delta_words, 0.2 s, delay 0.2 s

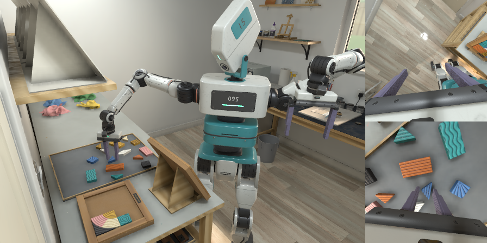R -399 774 1210, 0 100 0, -99 0 14, 44. L 475 422 837, 0 100 0, -98 0 19, 128. Base. Camera 804, 0 41 91, 100 -1 0

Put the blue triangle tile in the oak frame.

R down 2 close 23 L right 0 B500500500
